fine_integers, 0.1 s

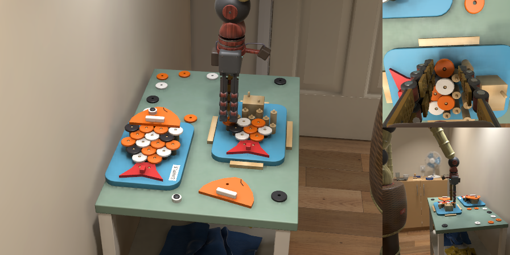R 513 234 856, 1 0 -100, 50 -87 0, 40. Base. Camera -244 1333 1669, 52 -65 -55, -79 -62 -2
51322,23414,85619,-30348,-8071,-103,3998,0,0,0

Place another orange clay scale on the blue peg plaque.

54086,21729,87812,-30353,-8063,-61,4292,13,-4,1
